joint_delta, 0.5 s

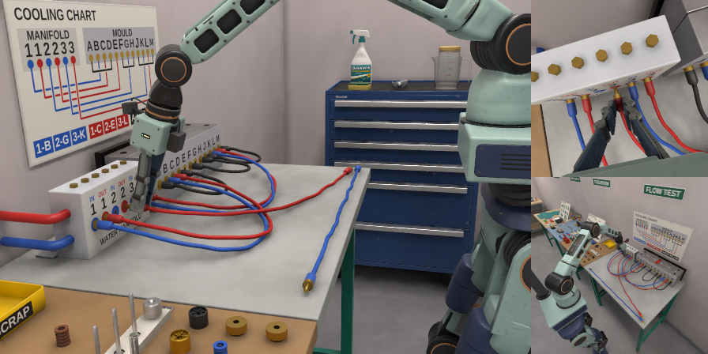R joints -22 57 -2 69 -9 35 28, 706 214 75, 33 -1 -94, 0 -100 1, 16. Torso joints 433. Base. Camera 185 1081 398, 28 -92 -28, -96 -28 -3

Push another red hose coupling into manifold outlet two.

R503512502477501511496484 B500500500
